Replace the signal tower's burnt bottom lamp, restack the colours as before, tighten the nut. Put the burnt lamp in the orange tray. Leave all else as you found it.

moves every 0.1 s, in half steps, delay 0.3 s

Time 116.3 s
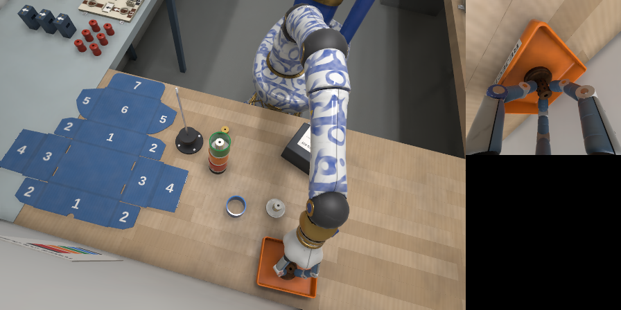C566 R545668247494591458494458410025t500479644i518510645m482510645e551594353

Rt500493501i505503501m496503501
Ri505503501m496503501
Ri505503501m496502501
Ri505503501m496502500
R500496500m496502500
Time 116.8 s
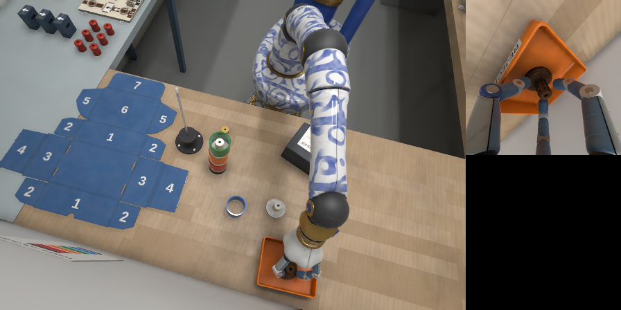C566 R545668247494591458494458410042t500467647i524514646m477513646e551594353

R500480500m496502500
R500458503
R499444510499502499500m499501500
R499440518497504500500
R500454541497508500500
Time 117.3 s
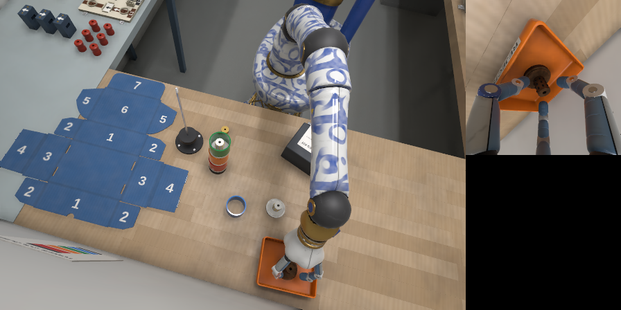C566 R545666246494590458494458410051t500466647i529517647m471516646e551594353

R501470564496510499500
R499484586496512499500
R499490600494512500500e507416583
R499494606494514500500
R499496606496514499500
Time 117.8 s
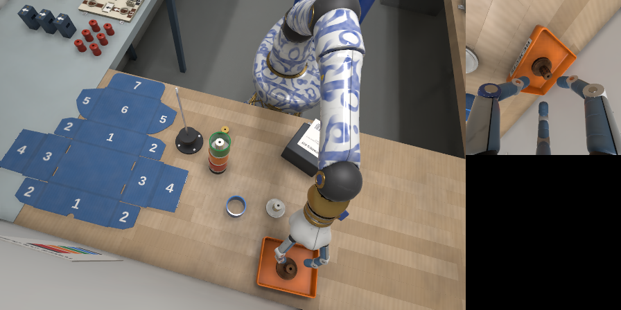C566 R544654257492589455488454412052t500466647i529517647m471517646e552580362

R501496605499512499500
R499498600497512500500
R498508581497512500500
R498520558497512500500
R495530526499510499500
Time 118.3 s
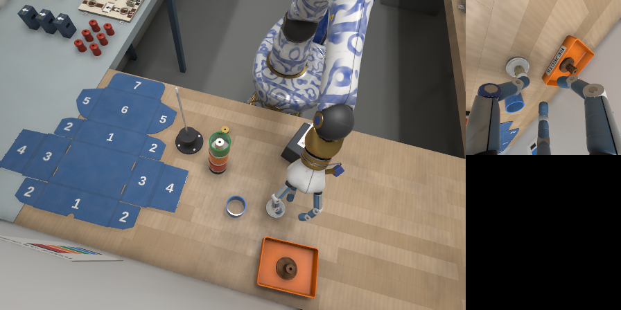C566 R544652284486586451478449416052t500466647i529517647m471517646e556561385

R495532506499508499500
R494522497
R499508499
R500500500
hold
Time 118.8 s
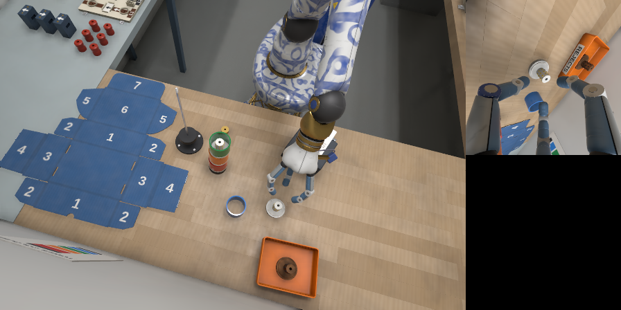C566 R542658294482585450471447420052t500466647i529517647m471517646e559557393

R500502497t500503500i497498500m502498500
R497512492t500509500i493496500m507496500
R495524482t500512500i489494500m510494500
R492536473t500512500i489494500m510494500
R491540472t500511500i490494500m510494500
R492536476t500503499i496497498m504498499
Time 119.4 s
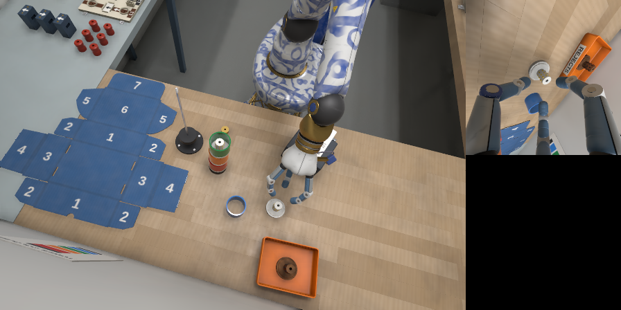C566 R542659293482585450471447420045t500470647i526515647m473516647e560558391

R494528483t500506497i492495496m508495496
R495516490t500501500i498499500m502499500
Rt500504499i494497498m506497498
Rt500505499i489495496m511495496
Rt500506498i488495495m512494495
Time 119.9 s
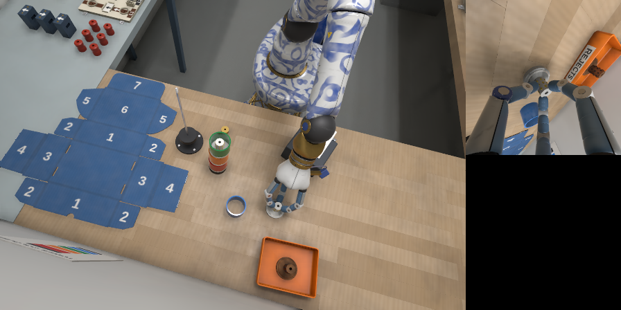C566 R540668287482585450471447420020t500483646i516508646m483509646e559563381

Rt500506497i488495494m512494494
hold
Ri488495494
Rt500505498
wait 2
R500480500
R497458503
R485436513500502500500m512496495
R470428524501504501500i488496495
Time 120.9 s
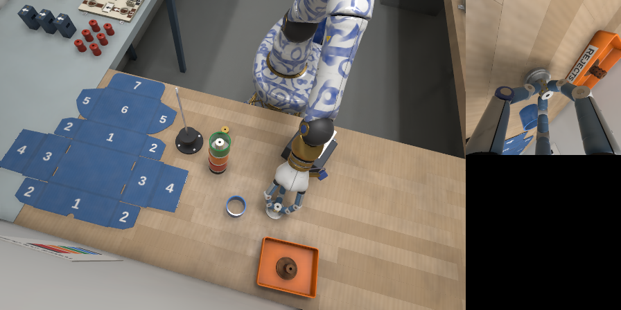C566 R540669286482585450471447420016t500487645i515507646m484508646e559564381

R454424537503508500500
R445426544501512499500
R439428547501512499500
R438428546503512500500m513497494
R438428546504512498500
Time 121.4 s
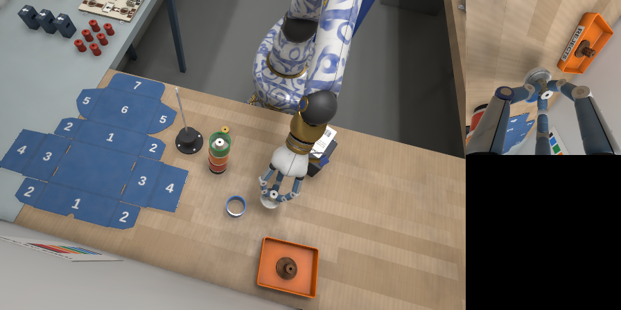C566 R533651292480585452468448421016t500487645i515507646m484507646e556558391

R439428547504512498500i487496494
R439428547503514500500
R439428547503514500500
R439428547503512500500
R439428547504512498500
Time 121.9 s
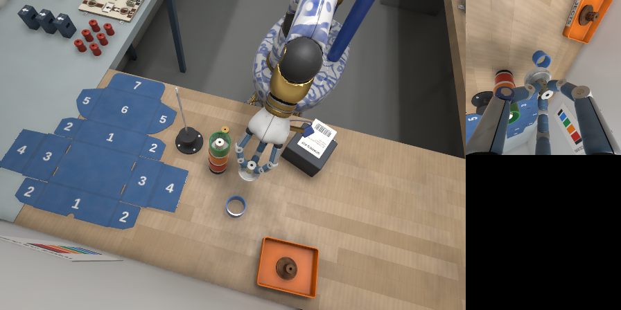C566 R516632305477587456459450424016t500487645i515507646m484508646e554553406

R441426546504514498500i487497494
R438428546503514500500
R441428546501512499500m512496495
R439430547501512499500
R436432547503512500500
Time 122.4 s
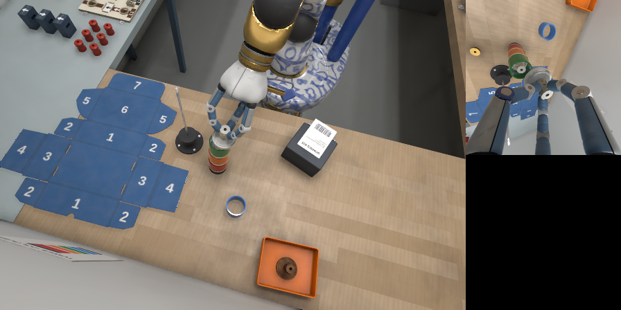C566 R500613317473588461449452428016t500487645i515507646m484508646e554551414

R434436550503512500500m513496494
R431450553503512497500
R430464555503512497500
R442480544503510500500i487497494
R460492531501508501500m513497494
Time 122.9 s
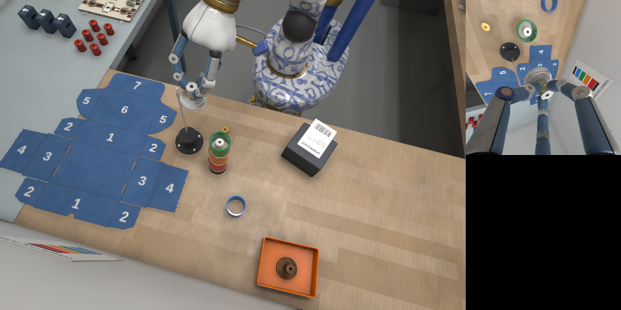C566 R483595330470589465442454433016t500487645i515507646m484508646e552551416

R479498516
Rt500504498
hold
hold
hold
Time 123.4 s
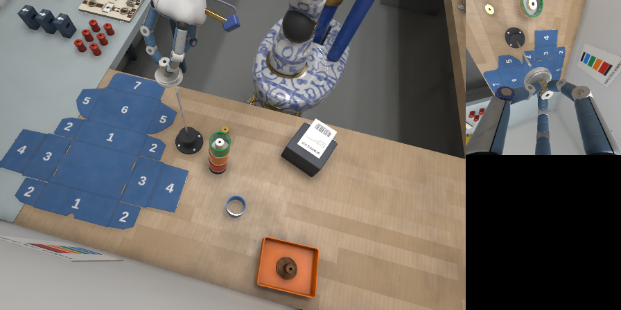C566 R472591339469590468437455436016t500487645i515507646m484508646e549551415

R506512503499500501500
R510526504494500503500
R513534504494500503500
R511536502497500503500
R507532501499500501500
R503524500
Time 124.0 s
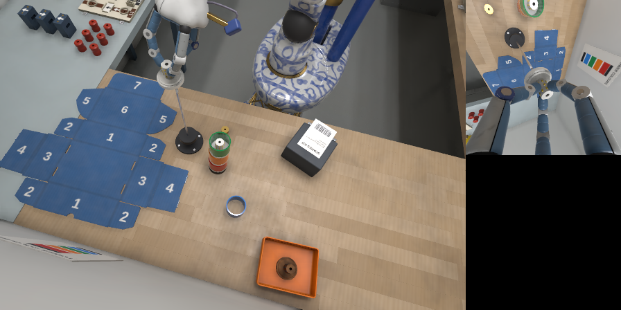C566 R473594339467589467437454437016t500487645i515507646m484508646e551551417

R500518500
R500514500
hold
R500502500
Rt500503498i486497494
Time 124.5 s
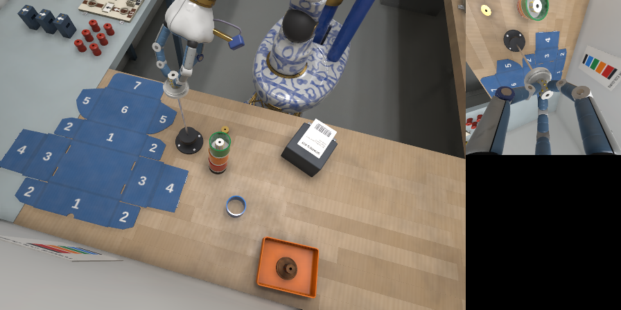C566 R474602339466588466438452438016t500487645i515507646m484508646e553551419

hold
R500502500
R500520500
R500542500t500503499
R500566500
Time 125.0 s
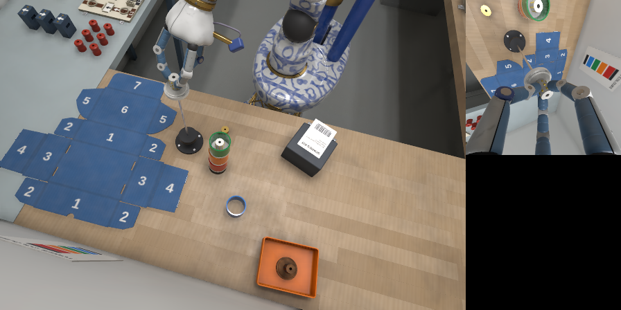C566 R474603339466588466438452438016t500487645i515507646m484508646e553551419

R500582500
R500590500t500502499i488498495m512498495
R500590500500498500500t500503499i487497494m513498495
R500590500i486497494
R500592500m514497494
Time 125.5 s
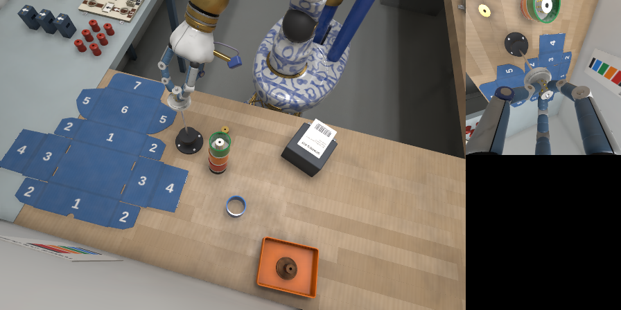C566 R474616339466588466438452438016t500487645i515507646m484508646e552551419

R500592500
R500588500
R500580500t500500499i490499496m510499496
R500568500t500499500
R500546500t500501500i489498495m512498495
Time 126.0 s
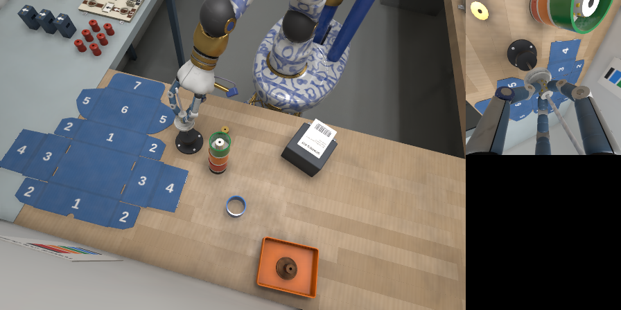C566 R474641339466588466438452438016t500487645i515507646m484508646e549552413

R500526500i487498495m513498495
R500510500
Rt500502499
hold
Rt500503499i486497494
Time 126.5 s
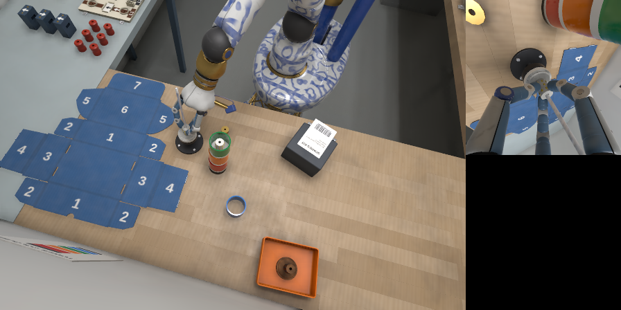C566 R474656339466588466438452438017t500486645i515507646m484508646e544554407

Rt500497499i502501499m498501499
hold
Rt500497499i502501499m498502499
Rt500496499i502502499m498502499
Ri503502500m497503500
Rt500495500i504503501m495503501
Rt500493502i505503502m495503502
